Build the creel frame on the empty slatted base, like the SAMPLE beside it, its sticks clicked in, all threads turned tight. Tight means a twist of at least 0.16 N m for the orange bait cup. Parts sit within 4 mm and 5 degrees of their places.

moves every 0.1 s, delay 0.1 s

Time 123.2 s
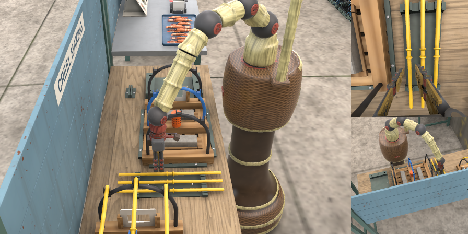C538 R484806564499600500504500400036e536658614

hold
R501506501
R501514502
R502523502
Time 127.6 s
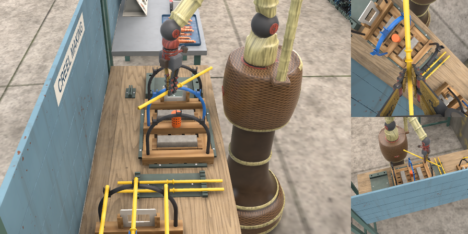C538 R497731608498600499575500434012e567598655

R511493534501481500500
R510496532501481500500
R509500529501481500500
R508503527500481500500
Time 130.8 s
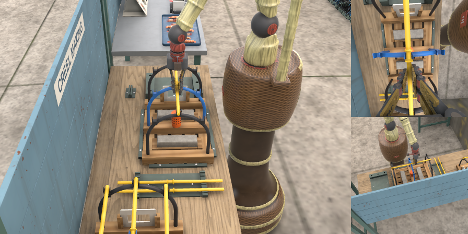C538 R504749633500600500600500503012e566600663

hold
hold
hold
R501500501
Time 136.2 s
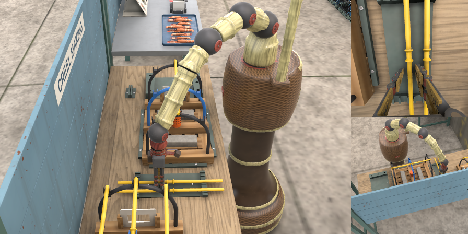C538 R485818552499600499504499400035e537673607

hold
R501498501500500500475
hold
hold
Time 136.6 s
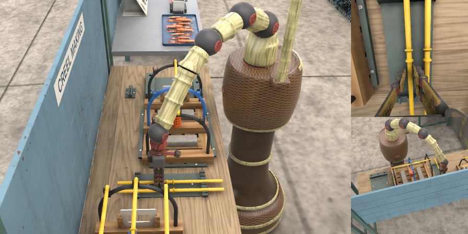C538 R485819552499600499504499400019e537674607

hold
R501498502
hold
hold
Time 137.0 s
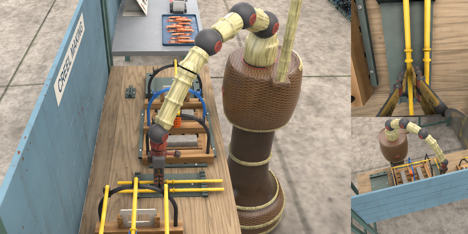C538 R485819552499600499504499400013e537674607

hold
R501487502
R501475502500499500500
R501458501500495500500
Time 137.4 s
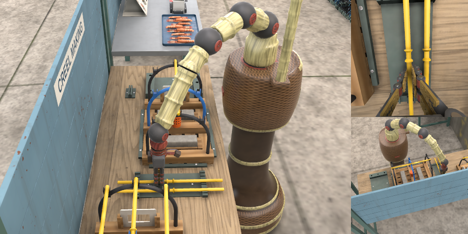C538 R485817552499600499504499400012e537673607

R501449501500490499500
R501443500500487499500
R500442500501486499500
R500441500501486500500
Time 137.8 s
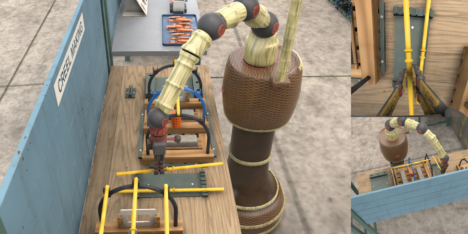C538 R485797552499600498517499402012e539658610

R500441500500486500500
R501441501500486500500
R501441501500486499500
R501441501501486499500
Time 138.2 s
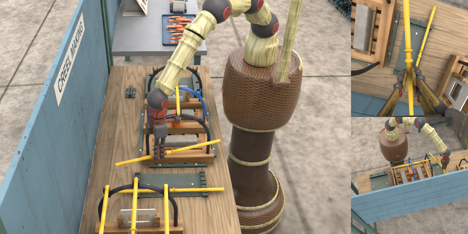C538 R485774552498600498536499407012e543642614

R500441501501486500500
R500442504500485500500
R500442508500484500500
R500446517500482499500
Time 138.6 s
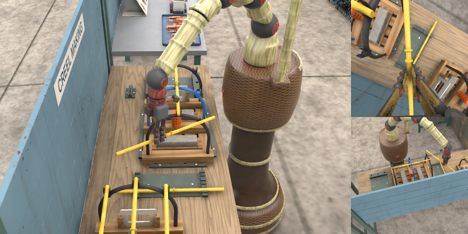C538 R485752553499600498554499416012e548629619

R499451525501481500500
R498460534501481500500
R497469541501481500500
R497481549500481499500
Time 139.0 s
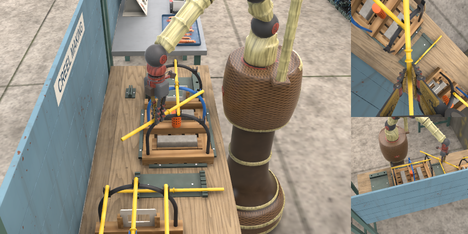C538 R484734563499600499574500433012e552617628

R496490554500482499500
R497499557501484500500
R497504557501485500500
R497507556501485500500
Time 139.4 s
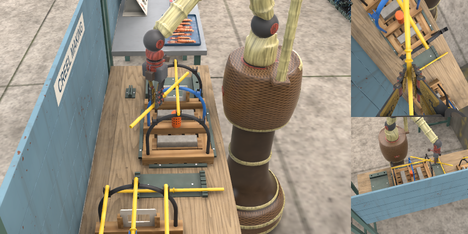C538 R482731585499600498588500453012e554609640

R497509556501486500500
R496510555501486500500
R497512555501486500500
R497515554501485500500
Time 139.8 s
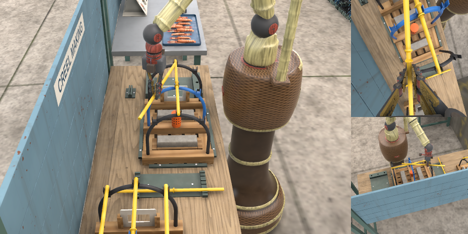C538 R480736607500600498596500472012e554605650

R498518553500485501500
R498524548500484501500
R498527540501485501500
R500527526501488500500
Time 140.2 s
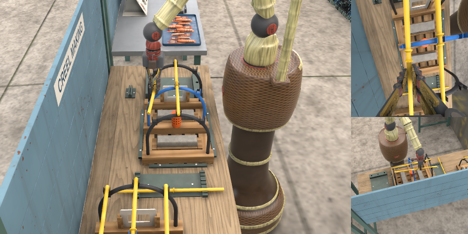C538 R479745627500600498600500494012e552606659

R500522513501492500500
R501512504
hold
R501497501500500501500
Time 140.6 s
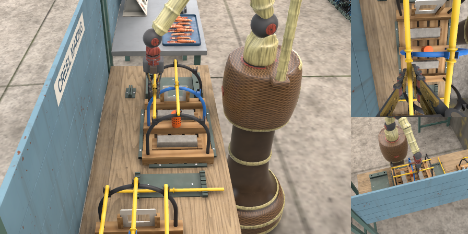C538 R478753632500600499600500504012e548610660

hold
hold
R500504501
R501509500501499500500
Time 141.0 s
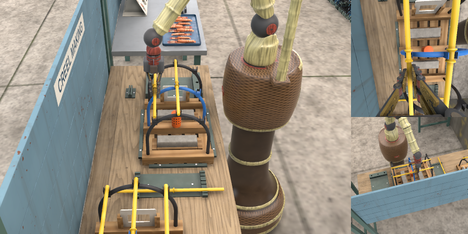C538 R478753632500600499600500504012e548609660

R502511500
R501509500
R502508501
R502508502
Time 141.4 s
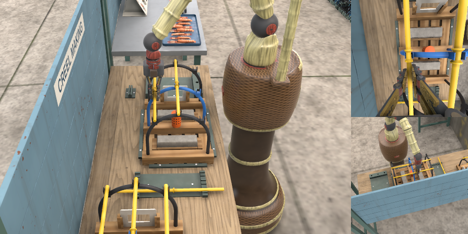C538 R478758632500600500600500504012e546612659

R501507502
R501509502
hold
hold
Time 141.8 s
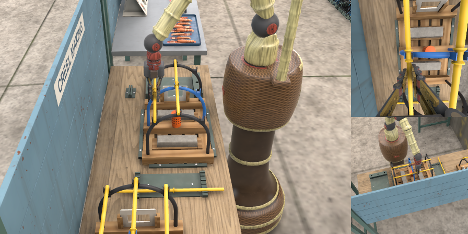C538 R478759632499600500600501504012e545613658

hold
hold
R502506501
R502502501
R502498502
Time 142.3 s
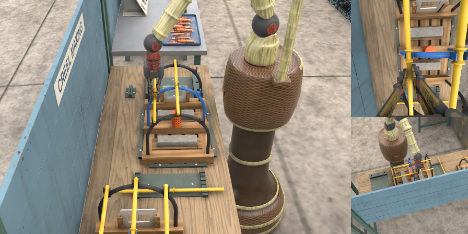C538 R478759632499600500600501504012e544613658

R502495502
hold
R502495501
hold
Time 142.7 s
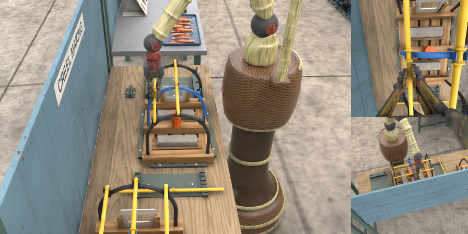C538 R478759632500600500600500504012e545612658

hold
hold
hold
R501499501
R501501501500500500520
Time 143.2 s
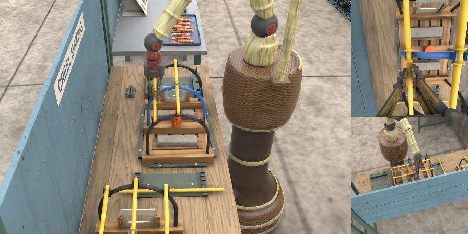C538 R478758632499600500600501505012e546612659

hold
hold
hold
hold
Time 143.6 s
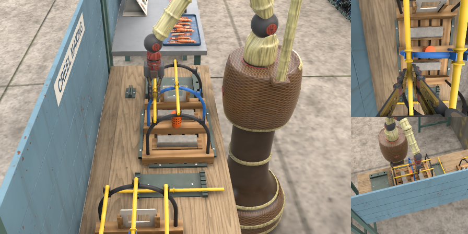C538 R478759632499600500600501505013e545612658

hold
hold
hold
hold
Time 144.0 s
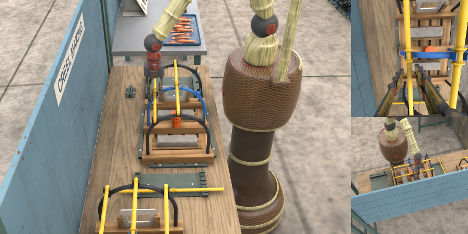C538 R478759632499600500600501505032e545612658

hold
R501488501
R501478500500501500504
R501470495500502500500
R503472488500504499500
R502477472500508500500
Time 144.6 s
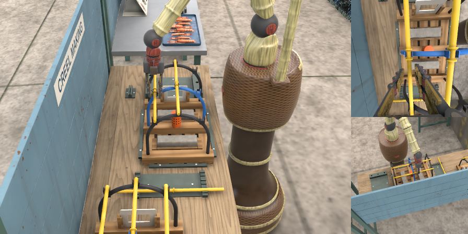C538 R478752631500600500600500503032e548609659

R504485458500513500500
R505493448500516500500
R505496445500517500500
R505498446499517500500
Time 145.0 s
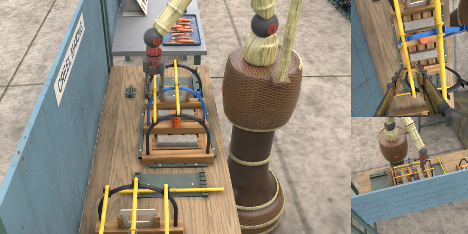C538 R479746616499600500599501487036e551608653

R505500447499517500500
R505501447499517500500
R505501446499517500500
R505501445499517500500
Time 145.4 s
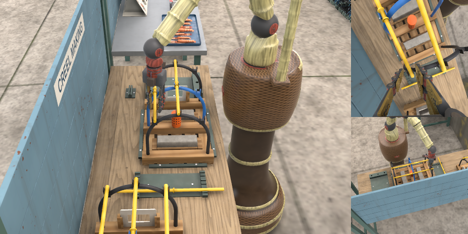C538 R481746593499600500593501464036e550613642

R505502445499517500500
R505504446499517500500
R505507448499518501500
R505512451499518501500
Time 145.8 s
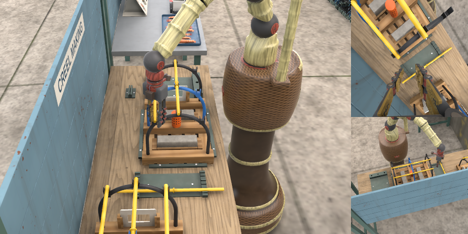C538 R483748570500600500582500443036e549620629

R505517455499519500500
R504523461499519500500
R503528466499519501500
R503535473499519501500
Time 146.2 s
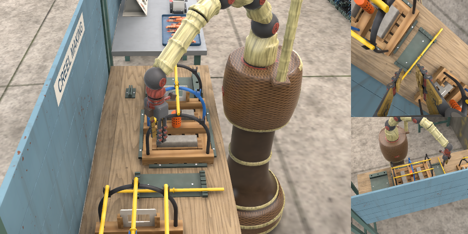C538 R484755551500600500564500423036e547631617

R503539478499519501500
R502546485499519500500
R502549490499519500500
R502553496499519500500
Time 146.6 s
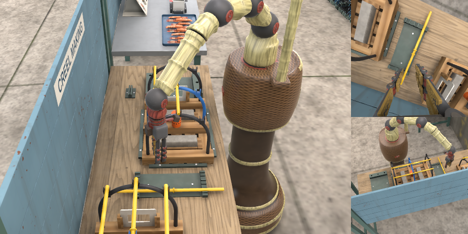C538 R485771541499600501542501409036e544646609

R501553499499518501500
R501553502499516501500
R501549503499515501500
R501538503499512501500
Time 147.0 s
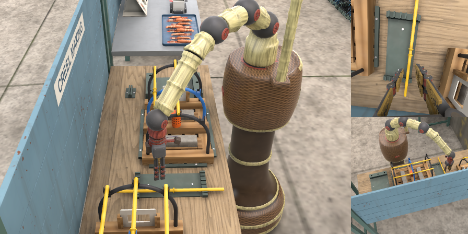C538 R485793539500600501518501402036e541661604

R500526502499508501500
R501512502499504501500
hold
hold
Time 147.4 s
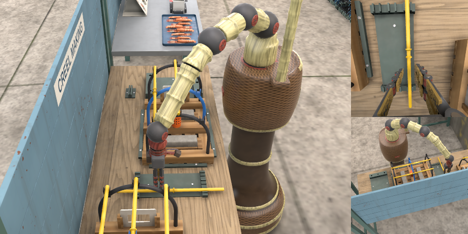C538 R485806539499600500505500400036e540670603

R501497502500500500500
hold
hold
R501506501
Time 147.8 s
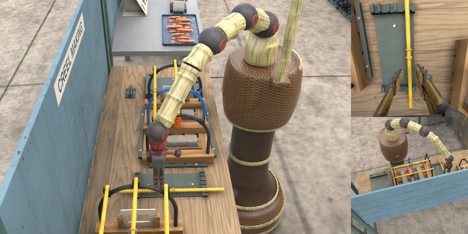C538 R485805539499600500505500400036e540670603

R502514502
R502523503500501500500
R501524502500501500489
R502522502
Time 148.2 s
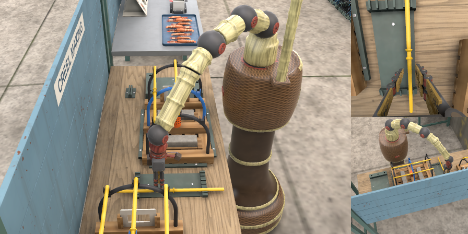C538 R486811539499600500504500400036e540675602

R501514501499500500500
R501506501
hold
hold
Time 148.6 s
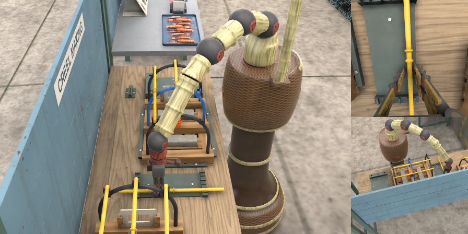C538 R486819540500600500504500400027e539681602

R501497501500500500474
hold
hold
hold
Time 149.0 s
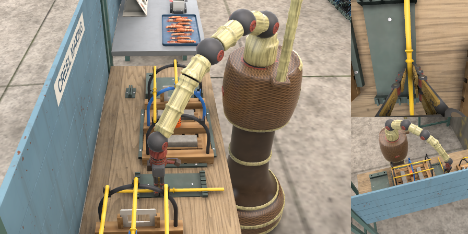C538 R486819540500600500504500400015e539681602

hold
hold
hold
hold
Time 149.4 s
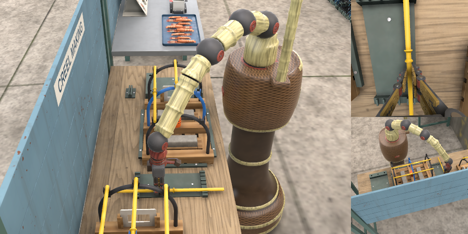C538 R486819539500600500504500400012e539681602

R501487502
R501474502500499500500
R501457502500495500500
R501448502500491500500
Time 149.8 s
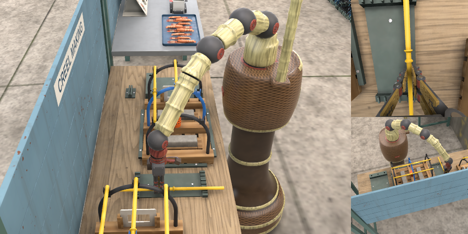C538 R485815539499600499504499400012e539677602

R501442501500489500500
R501441500501488500500
R501441500501487499500
R501441500501486499500
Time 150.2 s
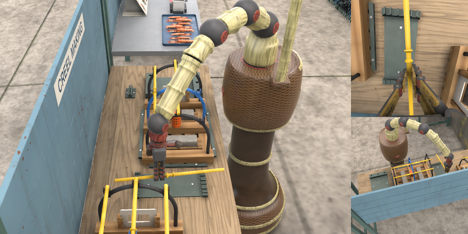C538 R486794540499600499518499402012e542660605

R501440501500487499500
R502440502500487500500
R503441506501486500500
R505442510501485500500
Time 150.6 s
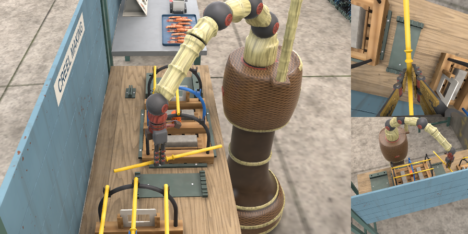C538 R486771540499600499536499407012e545645609

R509444517501484499500
R512447524500483499500
R517455533501482499500
R520462540501482500500
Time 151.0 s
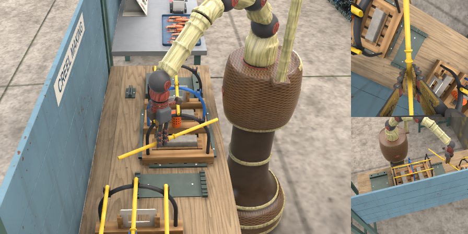C538 R489749546499600499556500417012e550628617

R523473546501483500500
R524479549501484499500
R526488552501486499500
R526493552501487499500
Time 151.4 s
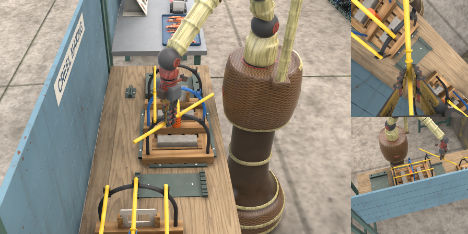C538 R497737563499600499574500433012e559612629

R526496553501487499500
R526496552501487499500
R526496552501487500500
R526497553501487500500
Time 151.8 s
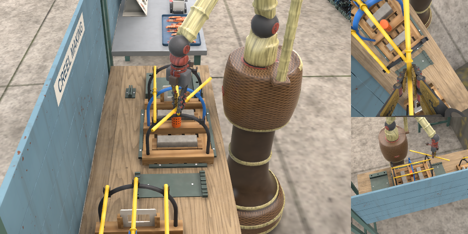C538 R507736583499600499585500448012e567602643

R526497553501487499500
R526497552501487499500
R526500552501486500500
R526503552502486500500
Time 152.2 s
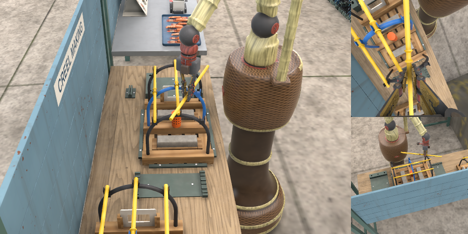C538 R517735604499600499593500464012e576595655

R526509551502485500500
R524516548501484499500
R520526541501483499500
R516533532501484500500
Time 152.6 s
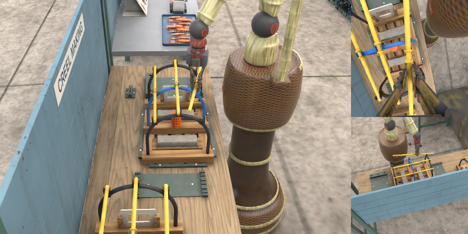C538 R527739624499600499599501485012e584592665

R510531519501488500500
R506524510501492500500
R502512503
hold
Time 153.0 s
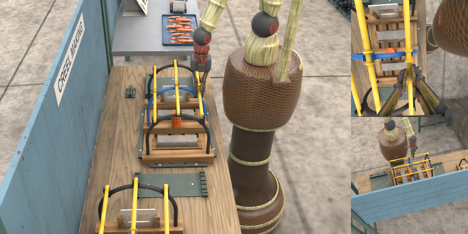C538 R531752633500600500600500503012e579595664

hold
hold
hold
R501504502
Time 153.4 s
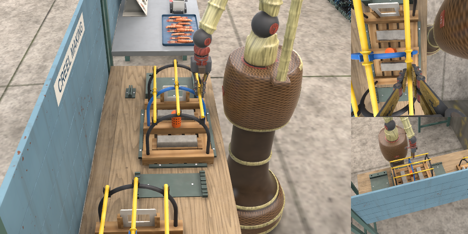C538 R531753633499600501600501504012e579596664

R501510502
R502512502
R501509501
R502507502
